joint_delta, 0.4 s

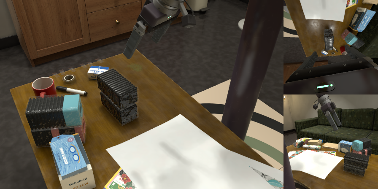R joints -33 78 14 139 51 -57 -133, 340 33 325, 34 -31 -89, 74 67 5, 110. Camera 426 722 720, -9 -77 -64, -99 13 -2

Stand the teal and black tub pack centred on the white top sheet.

R511492489483496522488487
